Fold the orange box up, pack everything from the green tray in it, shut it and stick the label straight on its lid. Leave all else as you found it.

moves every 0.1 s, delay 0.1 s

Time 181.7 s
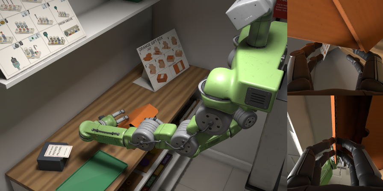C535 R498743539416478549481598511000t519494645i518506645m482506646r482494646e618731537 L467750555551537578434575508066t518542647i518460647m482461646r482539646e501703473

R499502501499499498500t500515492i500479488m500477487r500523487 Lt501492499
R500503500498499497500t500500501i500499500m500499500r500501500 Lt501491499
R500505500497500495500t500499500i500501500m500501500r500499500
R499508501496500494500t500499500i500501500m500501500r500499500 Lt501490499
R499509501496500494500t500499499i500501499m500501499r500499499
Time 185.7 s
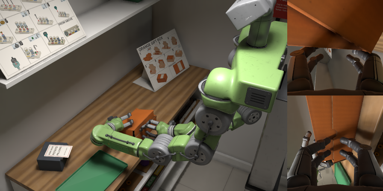C535 R499758541419537544533593483023t518482646i518520647m482520646r482480646e622724537 L471751556535535587411541519060t518539647i518462646m482461646r482539646e516716466

Rt500491502i500501500m500501500 Li500499500
hold
R503494503497500496500t500490502i500502500m500502500r500498500
R511486508493499488500t500490502 Li500499501
R515478513490499481500t500491502 Li500499501
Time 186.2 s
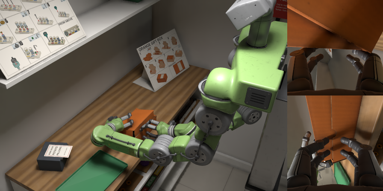C535 R500757541420540544535592481028t518478646i518522647m482521646r482479647e623723537 L471751556534534588411541519061t518539647i518462646m482461646r482539646e517716466

R512471517488500478500e493486487
R504473520487499477500e474495484
R494481521488499477500t500503499e455498487 Li500498500
R490492517490499482500t500507499
R492508509494499489500t500507499
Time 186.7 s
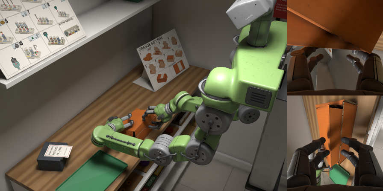C535 R503747551442575532566566465037t518470648i518523647m482523647r482477647e615718531 L471751555534534588411540519061t518539647i518462647m482461646r482539646e517716466

R498518503 L500500499
R502518500 L497496499
R503516499 L494492498
R502513500 L493490496i500501500
R501511500t500501499 L492491494
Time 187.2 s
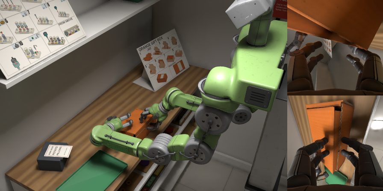C535 R502754553449582527572558462030t518476647i518523647m482523647r482476647e609719531 L469750555534535587410540519063t518539647i518460647m482461646r482539646e515715466

R501510500r500501500 L492491494
R501508500 L494492495
hold
R502493499 L496492496
R503476499 L490481492
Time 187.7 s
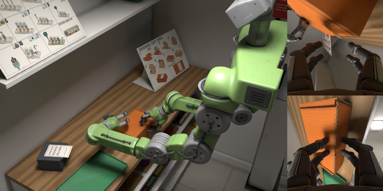C535 R502758553449582527572558462029t518477646i518523647m482523647r482477646e610719531 L466746553534535587410540519062t518539647i518461647m482461646r482539646e513713465

R502473499 L489478491
R501485499 L494488494
R501496499
hold
hold
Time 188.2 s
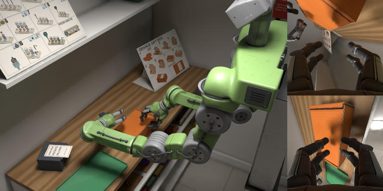C535 R502750552449582527572558462029t518477646i518523647m482523647r482477647e609718531 L461740550534535587410540519062t518539647i518461647m482461646r482539646e511711464

R499494508494512499500t500504501i500495500m500495500r500505500 L494495489493497511500t500494500i500506500m500506500r500494500
R498488516489524498500 L487491478486493521500t500489500i500511500m500511500r500489500
R497484519487528497500r500504500 L484489473483491525500t500488500i500512500m500512500r500488500
R498485519487527497500t500506498i500490497m500491497r500510497 L484490474483492525500t500488500i500512500m500512500r500488500
R497485519487528498500t500501500i500499500m500499500r500501500 L483490475483492525500t500495499i500506499m500506499r500494499
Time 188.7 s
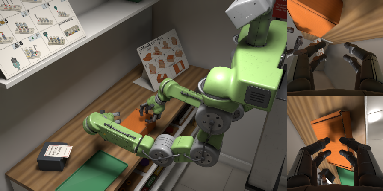C535 R501746559461588528556547432021t518481647i518518647m482518646r482482647e601715532 L455737541512558580401514504041t518528647i518471647m482471647r482529647e517712461

R496486520487528497500i500501500 L483491475483491525500t500485495i500520494m500520494r500480494
R496485520487528497500 L483491475483491525500t500498500i500503500m500503500r500497500
R497484520487528497500t500499500m500502501e470483512 L484492475483491525500t500492498i500511497m500510497r500490497
R497484520487528497500r500499500e471483514 L484492475483491525500t500505502i500494503m500494503r500506503
R496485520487528497500e470484517 L484492476483492525500r500505502e510504500
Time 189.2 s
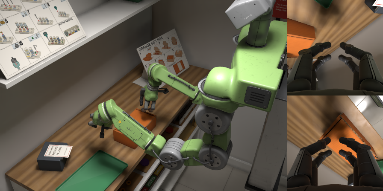C535 R499738570480596521514524404019t518482647i518518646m482517647r482483646e584705537 L444733526468576557406468491017t518517645i518484644m482484644r482516644e527715459

R496485520487528497500e472478518 L484492476483492525500e517511499
R496485520487528497500e477474519 L484494475483491526500
R496484519487528498500e477476521 L484495475483491526500e512509499
R496484519487528497500e479475522 L484495476483491525500e516513497
R496485520487528497500e481472523 L484495476483491525500e514514497
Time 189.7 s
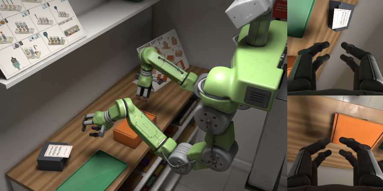C535 R497730580492600504464501407020t518482647i518518646m482518647r482482646e570693546 L434729512429565526432427495027t518522646i518478647m482478647r482522647e536720458

R497486519487526497500 L484495478484492523500e512513497
R498491511492516499500 L491497486490495515500e507508498
L498500495
R502499499500501500500
hold
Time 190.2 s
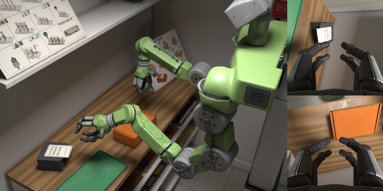C535 R495726586495599491438489423020t518482647i518518646m482518647r482482646e564683555 L428727504412547508453412504027t518522646i518478647m482478647r482522647e541725456

hold
L492527500501499510500
L483552500501499519500
L484557500501500520500
L487549500502500518500
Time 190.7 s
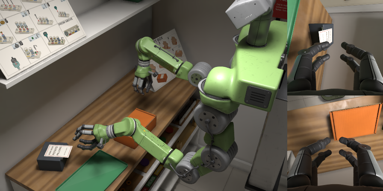C535 R496726586495599491437490423020t518482647i518518646m482518647r482482646e564683555 L423740504405531507469405503027t518522646i518478647m482478647r482522647e544729454

L488543500502501516500
L486532502501501512500
L483520502500501507500
L480509502
L482503501
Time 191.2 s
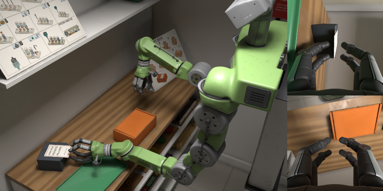C535 R495726586495599491437490423020t518482647i518518646m482518647r482482646e564683555 L414757504401510508490401502027t518522646i518478647m482478647r482522647e540734456

L490499500
hold
hold
hold
L501499500
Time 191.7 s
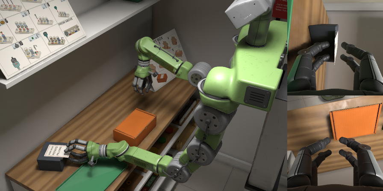C535 R496726586495599491437490423020t518482647i518518646m482518647r482482646e564683555 L410757505401510508490401502027t518522646i518478647m482478647r482522647e536733458

Li500501500m500501500r500499500
Lt500496500i500505500m500505500r500495500
hold
Lt500496500i500505500m500505500r500495500
Lt500496500i500506500m500505500r500495500
Lt500496500i500505500m500505500r500495500
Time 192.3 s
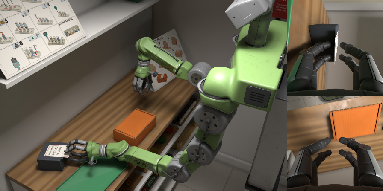C535 R495726586495599491437490423020t518482647i518518646m482518647r482482646e564683555 L410757505401510508490401502019t518518646i518483647m482483647r482518647e536733459

Lt500496500i500506500m500505500r500495500
Lt500496501i500506500m500505500r500495500
Lt500496501i500506500m500505500r500495500
Lt500496500i500506500m500505500r500495500
Lt500494500i500505500m500505500r500495500
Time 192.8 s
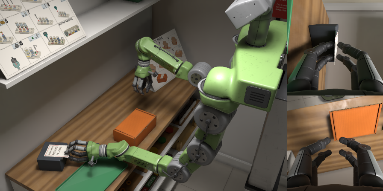C535 R495726586495599491437490423020t518482647i518518646m482518647r482482646e564683555 L410757505401510508490401502005t518512647i518491647m482490647r482511647e536733459

Lt500494500m500505500r500495500
Lt500495500
Lt500497498i500507496m500505497r500494497
Lt500495496i500513493m500510494r500490494
Lt500492495i500517491m500514492r500486492
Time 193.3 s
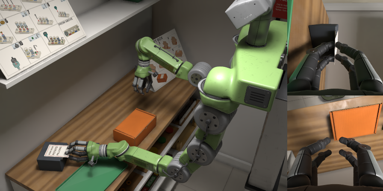C535 R496726586495599491437490423020t518482647i518518646m482518647r482482646e564683555 L410757505401510508490401502000t518507648i518493648m482493647r482507647e536733459

Li500514493m500512494r500487493
Lr500487494
hold
hold
hold
L502495499
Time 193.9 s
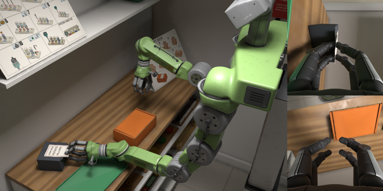C535 R495726586495599491437490423020t518482647i518518646m482518647r482482646e564683555 L410757505401510508490401501000t518507646i518495646m482495646r482507646e535733459

L503489500
L503482500
L504476499
L503471499
L503470499
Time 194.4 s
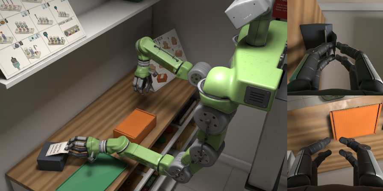C535 R496726586495599491437490423020t518482647i518518646m482518647r482482646e564683555 L411749505401511508489401501000t518507646i518496646m482495646r482506646e537733458

L503466499
L503463500
L502472500
R501499499 L502487499
hold
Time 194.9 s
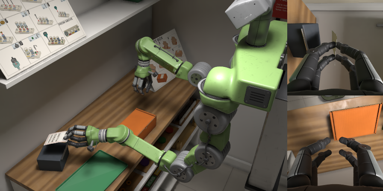C535 R496726586495599491437490423020t518482647i518518646m482518647r482482646e564683555 L412734505401511508489401502000t518507646i518496646m482495646r482506646e538730457

L501499499501500501500
hold
hold
hold
L501499500
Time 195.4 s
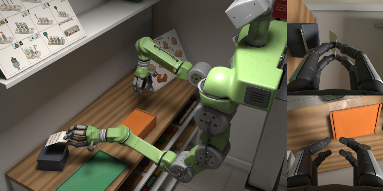C535 R495726586495599491437490423020t518482647i518518646m482518647r482482646e564683555 L412734505401510508490400501000t518507646i518496646m482495646r482506646e539731457

R500499498 L507499504500501500500
R495499495501500502500 L528500515499504498500
R491499492502500504500 L548501525499507497500
R490498490502500504500 L557501529499508497500
R490497491502500503500 L557499530499509497500
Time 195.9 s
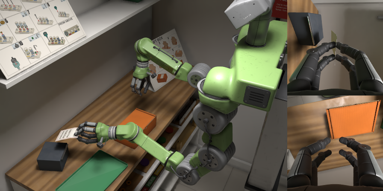C535 R492726584492599492438489423020t518482647i518518646m482518647r482482646e564684554 L426734513402513515487401503000t518507646i518496646m482495646r482506646e545731454

R489497492502500502500 L556499530499509497500
R488498491501500502500 L555500530499509497500
R488499491 L555500530499509497500
R488498491 L556499530499509497500
R489497492500500500500 L557498530499509497500
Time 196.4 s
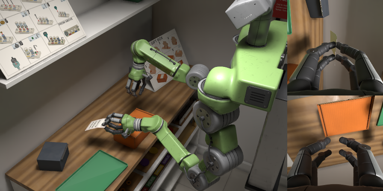C535 R486725579489599494438489422020t518482647i518518646m482518647r482482646e561684552 L456734530407519530482402507000t518507646i518496646m482495646r482506646e555731447

R489497492499500499500 L557499530499509497500
R489497491499500498500 L556499530499509496500
R488498491499499497500 L556498531499509496500
R488497492498499497500 L556499531499509496500
R490497493498500498500 L549499527499508497500
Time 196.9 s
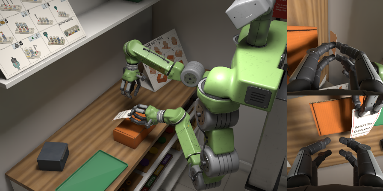C535 R479724575493599493438490422020t518482647i518518646m482518647r482482646e554680552 L486733547414526544478403512000t518507646i518496646m482495646r482506646e556731445

R495498496499500499500 L529499515
L510499504500502499500t500491496i500512495m500510496
hold
hold
hold
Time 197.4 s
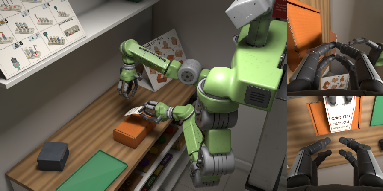C535 R477723574495599491438490422020t518482647i518518646m482518647r482482646e551678552 L496733552417528549476404514000t518507646i518496646m482494646r482506646e556730447

R498510495500501500500 L500511500499501498500e500494499
R496521491 L501522500497501496500e500494498
R495524490501501500500 L501525499497501495500e500498499
R495522491 L501523499497501495500e500502500
R497516493500501500500 L500518499497501495500e500501502
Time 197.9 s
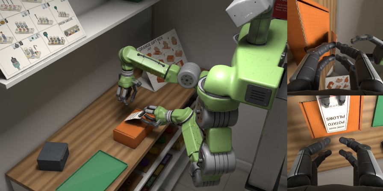C535 R475732571495600492437490423020t518482647i518518646m482518647r482482646e550681551 L496742553420534549471406518000t518507646i518496646m482494646r482506646e556729446

R498512494 L500516499497500495500e500500502
R498510494 L501514499497500495500e500499503
R499510495e499502499 L501512500497500496500e499501503
Re500503499 L501507500e500500503
R501501498 Le500499501
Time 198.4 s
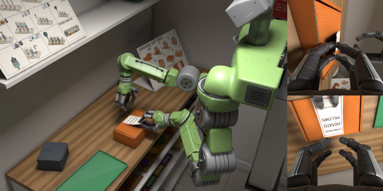C535 R473739568495600491436490423020t518482647i518518646m482518647r482482646e549685549 L496751553423543547463410523000t518507646i518496646m482494646r482506646e556729447

hold
hold
R501499500
hold
R500499500
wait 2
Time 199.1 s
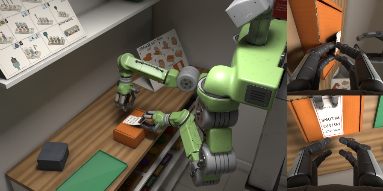C535 R473738568495599491436490423020t518482647i518518646m482518647r482482646e549685549 L496751552423543547463410523000t518507646i518496646m482494646r482506646e556729447

R501498499
hold
hold
R508509496498502501500t500505500i500496500m500495500r500504500
R516518492496504502500
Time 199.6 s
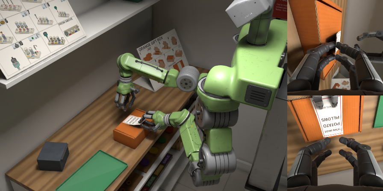C535 R473738568495599491436490424020t518482647i518518646m482518647r482482646e549685549 L496751552423543547463410523000t518507646i518496646m482494646r482506646e556729447

R519521491496505503500t500505500i500496500m500494500r500504500
R517520491496504503500t500505500i500495500m500494500r500505500
R513520492t500505500m500494500
R510519494499501500500t500505500i500495500m500494500r500505500 L500500499
R506518496t500505500i500495500m500494500r500505500 L499501500
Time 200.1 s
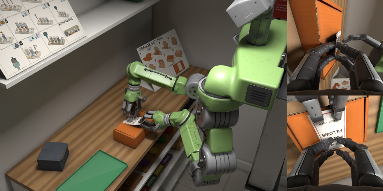C535 R481750563490598485432483429005t518491647i518511646m482509647r482489646e559694547 L496751552423543547463410523000t518507646i518496646m482494646r482506646e556729447

R503515497t500505500i500495500r500505500 L499501500
R502512498i500495500r500505500 L499500501i500513494m500512495r500488495
R502513498t500504498i500491496m500490495r500508496 L499499501
R502513498t500516492i500474486m500474485r500524487
R502513498t500525483i500462472m500461471r500536474
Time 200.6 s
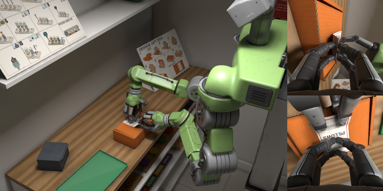C535 R482754563489598486432482429000t518496646i518508647m482506647r482494646e561697546 L496752553423544547463410523000t518508647i518495647m482494646r482506647e556729448

Rt500527482i500459469m500458468r500539471
hold
Rm500459469 L500499501500500500500
Rr500537472
hold
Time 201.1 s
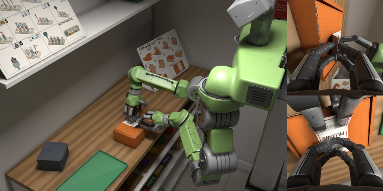C535 R482754563489598486432482429000t518498644i518507646m482505646r482496645e561697546 L495752553423544547463410523000t518507647i518495647m482494646r482507647e556729448

Lt500493496i500510495m500508496r500490495
L500498501t500498499i500503499m500503499r500497499
L499497501t500501500i500499500m500499500r500501500
L499496501t500501500i500499500m500499500r500501500
Lt500502500i500498500m500499500r500502500
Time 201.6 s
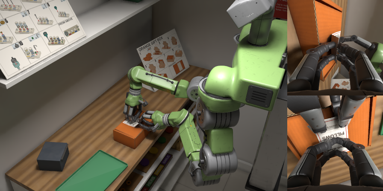C535 R482754563489598486432482429000t518498644i518507646m482505646r482496645e561698546 L495751553423544547463410523000t518509647i518493647m482493647r482508647e556729448

L503498499t500503499i500499499m500499499r500502499
L506499497t500505500i500495499m500496499r500505499
L508500495t500503500i500496498m500495499
L508500494m500496500r500503500
L509500494i500501496
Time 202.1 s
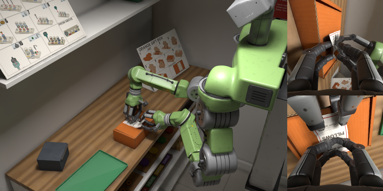C535 R482754563489598485432482429000t518498644i518507646m482505646r482496645e561697546 L497750552423543547463410523013t518513646i518484649m482488646r482513646e556729447

L511499492i500503496
L516498489i500504498
L519497485i500501501
L518494474
L515491462
